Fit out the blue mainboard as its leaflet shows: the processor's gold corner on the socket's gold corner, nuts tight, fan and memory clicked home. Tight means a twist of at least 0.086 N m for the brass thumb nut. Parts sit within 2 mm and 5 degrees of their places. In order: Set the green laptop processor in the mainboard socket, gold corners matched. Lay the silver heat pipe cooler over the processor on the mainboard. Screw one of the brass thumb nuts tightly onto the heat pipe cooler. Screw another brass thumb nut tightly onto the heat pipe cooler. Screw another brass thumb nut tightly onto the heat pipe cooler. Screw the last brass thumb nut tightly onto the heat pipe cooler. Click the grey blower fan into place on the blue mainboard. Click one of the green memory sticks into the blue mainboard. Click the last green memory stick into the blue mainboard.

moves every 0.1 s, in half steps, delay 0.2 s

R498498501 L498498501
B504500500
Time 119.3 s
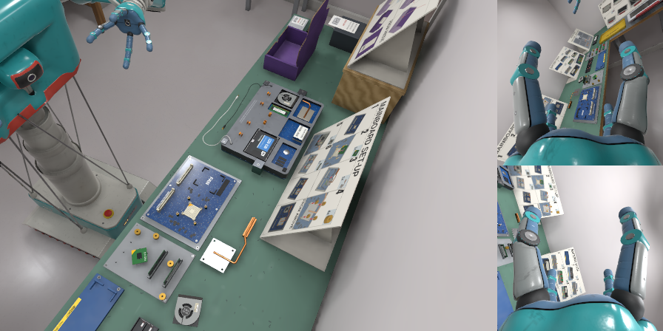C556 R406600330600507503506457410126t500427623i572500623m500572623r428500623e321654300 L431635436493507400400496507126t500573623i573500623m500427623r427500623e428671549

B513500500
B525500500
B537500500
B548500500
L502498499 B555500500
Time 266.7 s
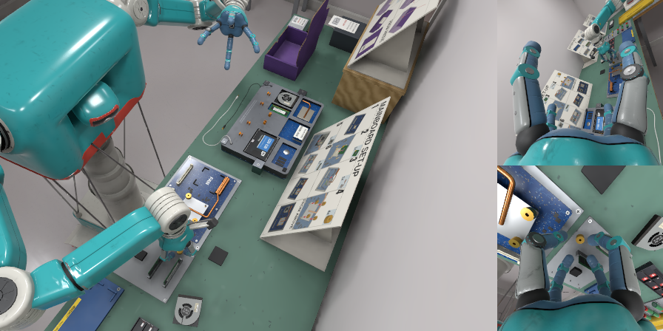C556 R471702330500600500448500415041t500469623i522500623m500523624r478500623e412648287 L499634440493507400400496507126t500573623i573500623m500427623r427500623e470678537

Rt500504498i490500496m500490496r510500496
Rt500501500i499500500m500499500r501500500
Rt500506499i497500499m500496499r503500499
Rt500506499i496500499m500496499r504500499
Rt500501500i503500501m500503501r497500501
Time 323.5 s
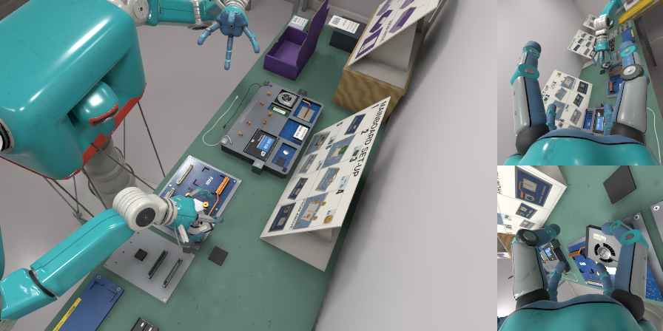C556 R487690349560575527423546544080t500455623i548500623m500548623r455500623e401649281 L499634440493507400400496507126t500573623i573500623m500427623r427500623e470678537

R514506610501570499500m500481498
R512512606501568499500i483500498m500481497e618532642
R510520592500566500500e601498639
R507524569499558499500m500482497e573478616
R503522537500538497500e539482571
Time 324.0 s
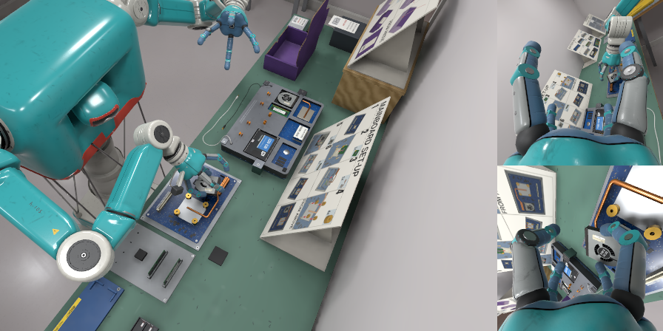C556 R491693376565575488463545581078t500455623i545500623m500546623r455500623e433662309 L499634440493507400400496507126t500573623i573500623m500427623r427500623e470678537

R499516510501520499500e515490530
R499510499e506492506
Re503488500
hold
R497498500i486500499m500481497
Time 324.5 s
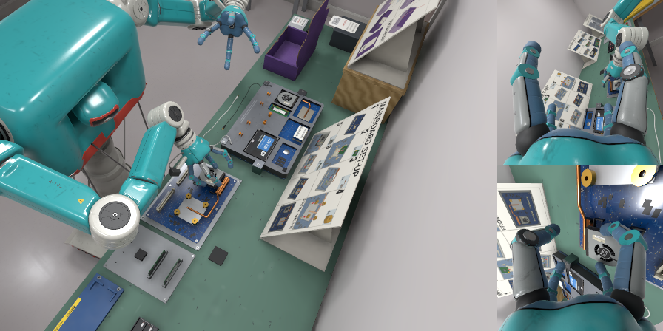C556 R492698382561574472485546588078t500455623i545500623m500546623r455500623e444658326 L499634440493507400400496507126t500573623i573500623m500427623r427500623e470678537

hold
hold
hold
Rm500481496
hold
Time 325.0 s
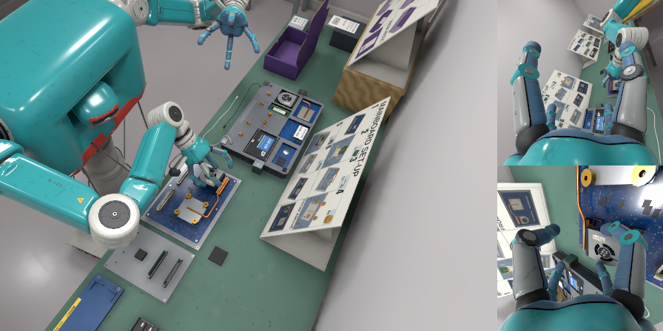C556 R492698382561574472485546588078t500455623i546500623m500546623r455500623e444658326 L499634440493507400400496507126t500573623i573500623m500427623r427500623e470678537

hold
R494502494511502497500
R490506487521502496500
R492504489516500499500
R497502497m500481496
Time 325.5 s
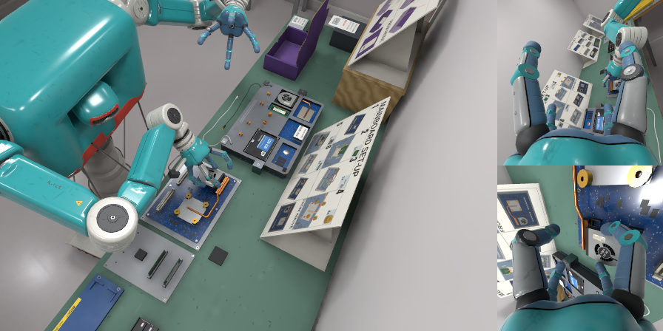C556 R491699381561575476486541590078t500455623i546500623m500546623r455500623e443658324 L499634440493507400400496507126t500573623i573500623m500427623r427500623e470678537

R500504503
R499506501
R497504500
R499502501
R499502501m500480496
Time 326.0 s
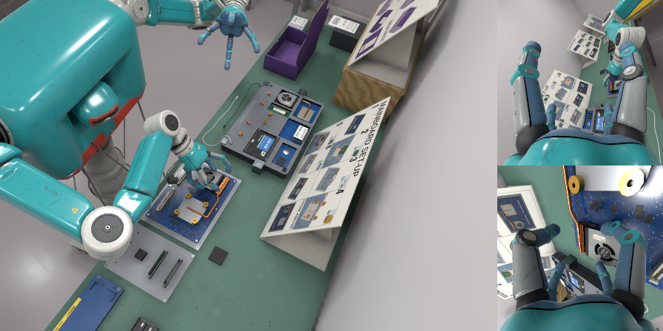C556 R491700380562576479486537592078t500455623i546500623m500546623r455500623e441661320 L499634440493507400400496507126t500573623i573500623m500427623r427500623e470678537

R499502499t500496500i488500499m500484498r495500500
Rt500490500i496500500m500491499r489500500
Ri497500501m500493500r490500500
Ri499500501m500495500
Ri500500501m500496500
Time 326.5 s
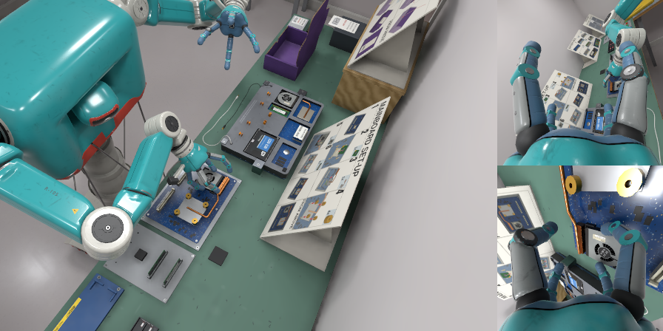C556 R491701381562576480486536592085t500449623i547500623m500546623r449500623e440661320 L499634440493507400400496507126t500573623i573500623m500427623r427500623e470678537

R499498501t500499500i502500500m500498500
Ri503500500m500499500
Ri504500500m500501501
Ri505500500m500503501
Ri505500499m500505500
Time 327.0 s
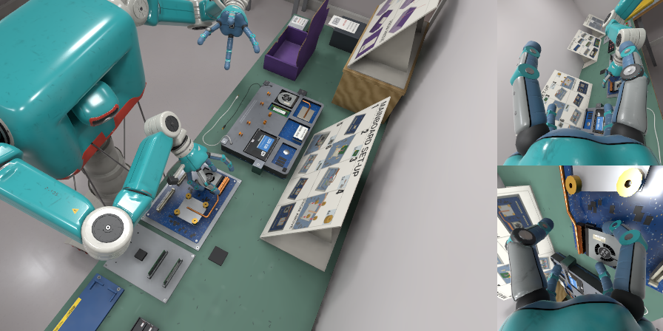C556 R491701381562576479486537592089t500445623i549500624m500547623r444500623e440661321 L499634440493507400400496507126t500573623i573500623m500427623r427500623e470678537

Ri506500499m500506500
Ri507500499m500507499
Ri507500499
Ri508500499
Ri508500499m500502500
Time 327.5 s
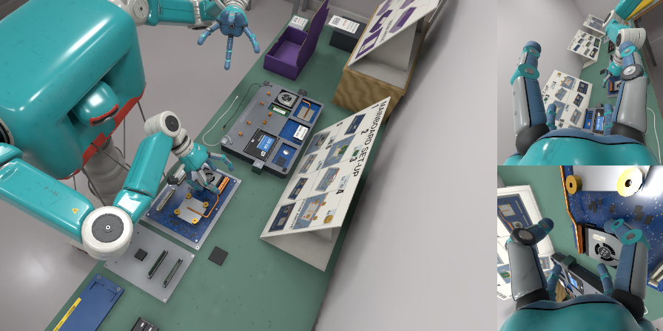C556 R491701381562576479486537592095t500445623i552500623m500553624r444500623e440661321 L499634440493507400400496507126t500573623i573500623m500427623r427500623e470678537

Ri508500499
Ri509500499
hold
Ri509500499
Ri510500499
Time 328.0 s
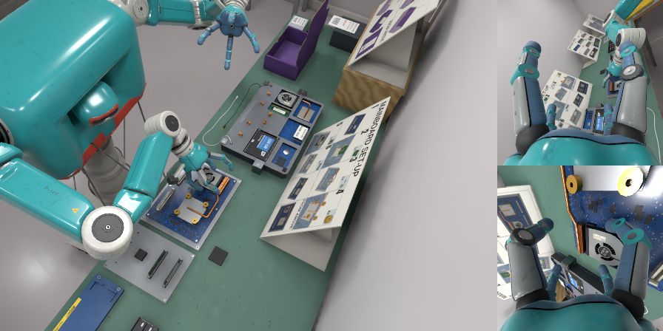C556 R491701381562576479486537592098t500445623i553500623m500556623r444500623e440661321 L499634440493507400400496507126t500573623i573500623m500427623r427500623e470678537

hold
hold
R497496500i510500499
R497492500t500505500i501500500m500496500r504500500
R499486499t500512500i489500500m500489500r512500500
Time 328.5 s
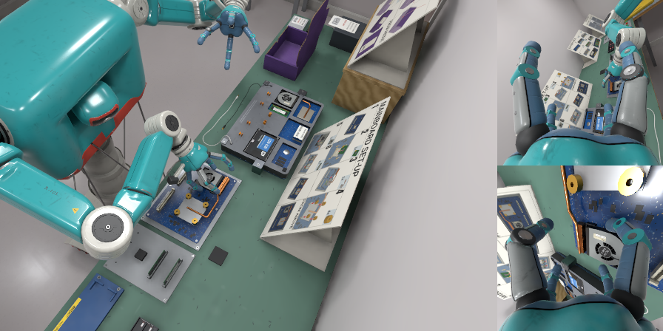C556 R491701381561576479486537592098t500445623i554500623m500556623r444500623e440661321 L499634440493507400400496507126t500573623i573500623m500427623r427500623e470678537

R500484500i488500500m500489500
R497490503496500499500t500508500i488500500m500489500r512500500
R494498506492500500500t500504500i488500500m500488500r512500500
R496502507489500503500i488500500m500488500r512500500
R496504507487500504500t500504500i488500500m500489500r505500500
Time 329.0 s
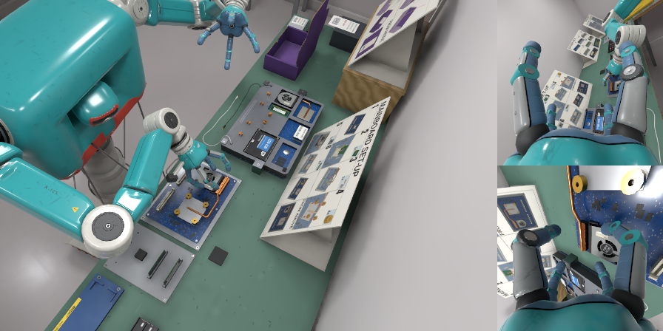C556 R490699381562576478486539591074t500456623i546500623m500544623r457500623e441660321 L499634440493507400400496507126t500573623i573500623m500427623r427500623e470678537

R494504506489500503500t500511500i495500500m500494500r505500500
R494504506490500501500i495500500m500496500r504500500
R497500503493502501500t500504499i493500498m500492498r509500498
R497498503t500502500i498500500m500499500r502500500
R499502501500500500500t500501500
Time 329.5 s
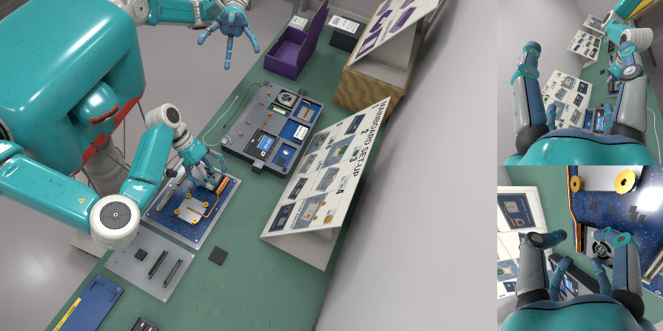C556 R489700382560574470485547587052t500467623i533500623m500532623r467500623e443659326 L499634440493507400400496507126t500573623i573500623m500427623r427500623e470677537

R500506500
R500508500
R497508500m500501500
R497508500
R499514499
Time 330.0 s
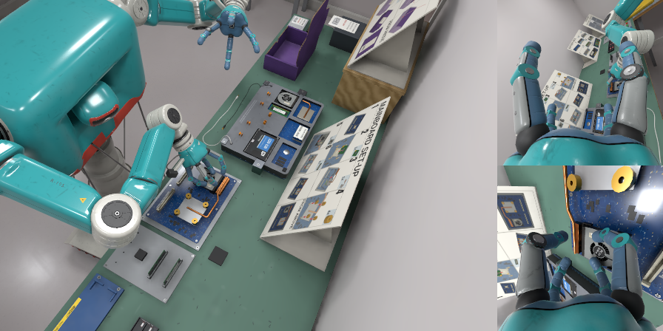C556 R490702382559574469485548587049t500468623i532500623m500531623r469500623e444660327 L499634440493507400400496507126t500573623i573500623m500427623r427500623e470677537

R499520499
R499524499m500503501
R499524499m500504501
Ri504500502m500506502
R499522496i506500502m500507502
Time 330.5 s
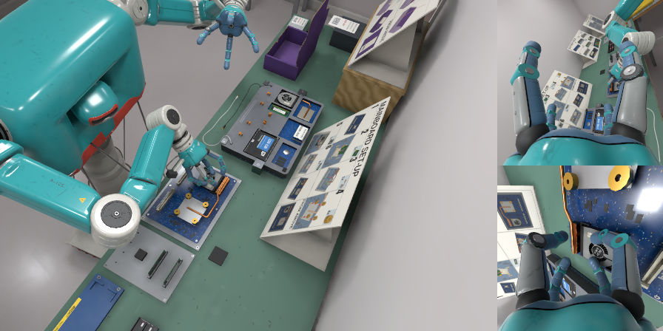C556 R489703383560574470485547587046t500468623i528500622m500528622r469500623e443661327 L499634440493507400400496507126t500573623i573500623m500427623r427500623e470677537

R499520496i507500503m500508503
R499508496m500509503
R499496496i508500503m500510503
R499488496i509500503m500511503
R499480499i508500502e504484499
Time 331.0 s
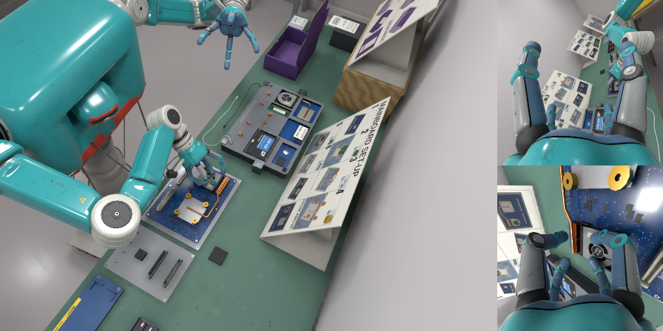C556 R489703383559575470485547587047t500468623i529500622m500528622r469500623e443661327 L499634440493507400400496507126t500573623i573500623m500427623r427500623e470678537

R499480501i504500501e507478499
R499486501i498500499m500499499e507478501
R499492501i496500499m500495499
Rm500494499
Ri497500499m500496499
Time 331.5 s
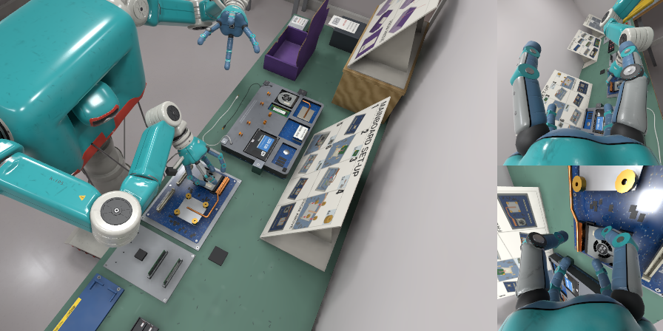C556 R489699382559574469485548587055t500468623i535500624m500537624r469500623e445657327 L499634440493507400400496507126t500573623i573500623m500427623r427500623e470678537

hold
R500496500500498500500t500504500i494500499m500495499r504500500
R499486499503492503500t500512500i488500500m500488500r512500500
R497476494504482507500t500506500i495500500m500495500r505500500
R489470477506466514500t500505498i492500497m500491497r509500497
R480470458506454523500t500503500i496500500m500497500r504500500
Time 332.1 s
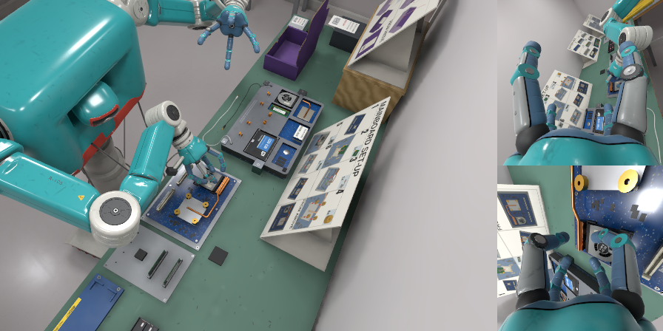C556 R489698382559575472482547586043t500472623i528500623m500528623r472500623e444656325 L499634440493507400400496507126t500573623i573500623m500427623r427500623e470678537

R470472436506448525500t500504499i495500498m500495498r505500498
R462474422506446525500t500509497i488500496m500489496r512500496
R458478415501444527500t500502501i499500501m500499501r501500501e414458397
R458482412499444527500t500502500i497500500m500498500r503500500e413454412
R459484414496446524500t500506498i491500496m500491497r509500496
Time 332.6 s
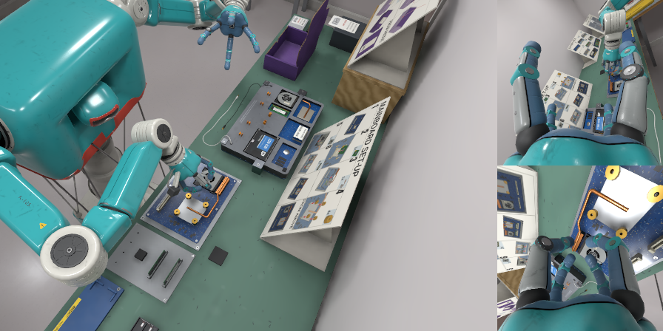C556 R483692369550587499440535572025t500481622i518500621m500519621r482500621e431648302 L499634440493507400400496507126t500573623i573500623m500427623r427500623e470678537

R456486414493446524500t500498501i503500501m500502501r497500501
R456490414490444524500m500504502
R458492415487444524500
R458496412484444521500
R458500415483444520500
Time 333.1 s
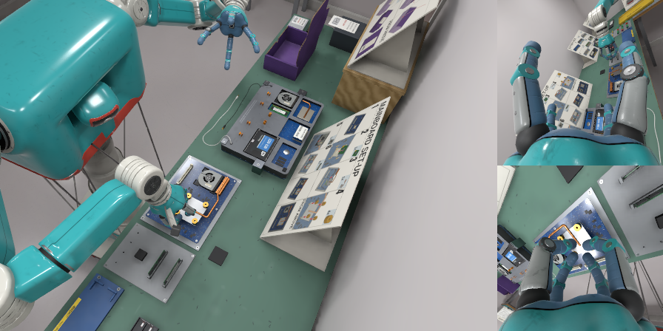C556 R471689346524596513406520529021t500482622i516500621m500516621r484500621e409637284 L499634440493507400400496507126t500573623i573500623m500427623r427500623e470678537

R461506426480446517500
R469510441480452514500
R480512463487466510500
R489510480493482504500
R494506491496492501500
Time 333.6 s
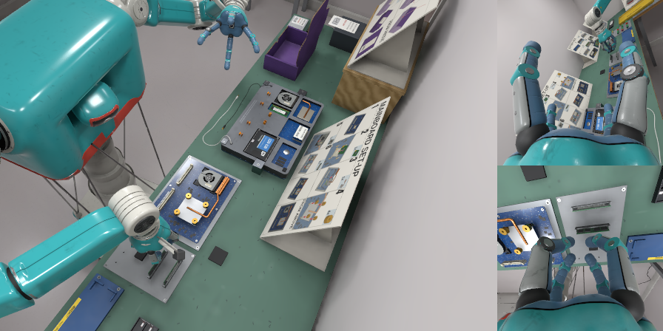C556 R460690325502600503402503478026t500480623i520500623m500520623r481500623e399634280 L499634440493507400400496507126t500573623i573500623m500427623r427500623e470678537

R499502499
hold
hold
hold
hold
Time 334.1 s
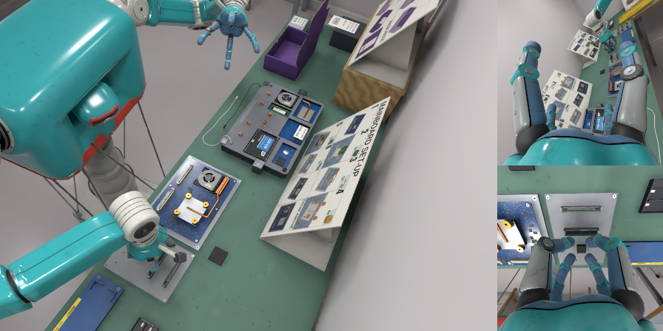C556 R459692322500600500405500470026t500480623i520500623m500520623r481500623e399634280 L499634440493507400400496507126t500573623i573500623m500427623r427500623e470678537

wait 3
R497514497
R499532496500498500500
R499544496
R497548497500498500500
R497542497
R499528499
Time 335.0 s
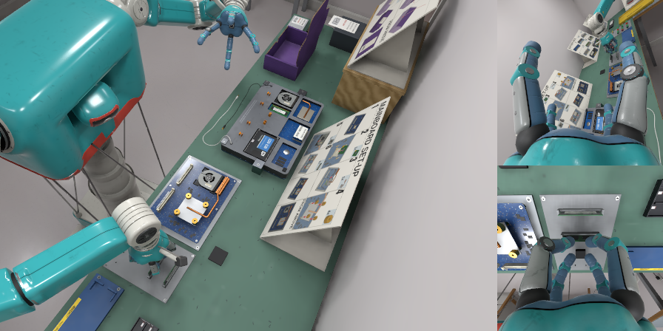C556 R459698321500600500405500469026t500480623i520500623m500520623r481500623e399637280 L499634440493507400400496507126t500573623i573500623m500427623r427500623e470678537

R499516501e500504500
R499506501e500500500
Re500500500
hold
Rt500505500i497500501m500497501r503500501
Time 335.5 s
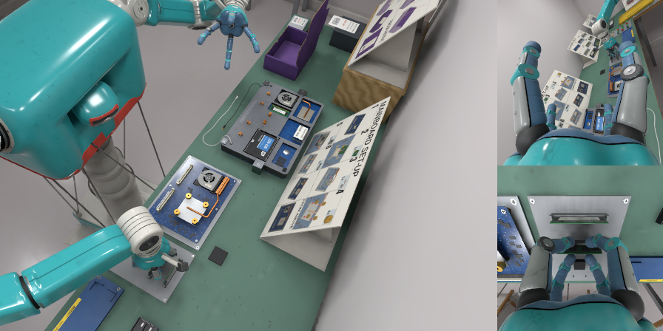C556 R458706321500600500405500468026t500480623i520500623m500520623r481500623e399640280 L499634440493507400400496507126t500573623i573500623m500427623r427500623e470677537

Ri496500501m500496501r504500501
Rt500505500i495500500m500495500r505500500
Rt500505500i494500500m500494500r506500500
Rt500505500i494500500m500494500r506500500
Rt500505500i494500500m500494500r506500500
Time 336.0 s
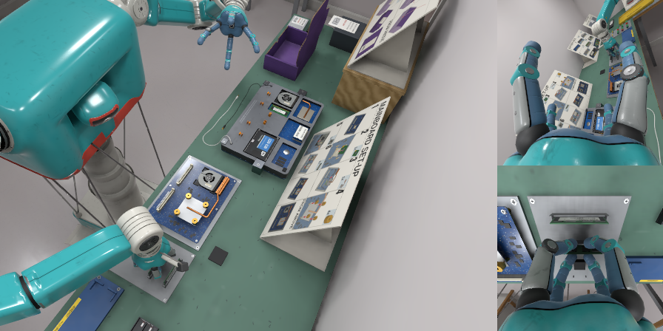C556 R458706321500600500405500468017t500485623i516500623m500516624r484500624e399640280 L499634440493507400400496507126t500573623i573500623m500427623r427500623e470678537

Rt500505499i494500499m500494499r506500499
Rt500505500i494500499m500493499r505500499
Rt500501500i494500500m500498499r501500499
Rt500511493i484500490m500483489r518500489
Rt500521484i471500476m500469475r532500475
Rt500528476i463500462m500461462r539500462
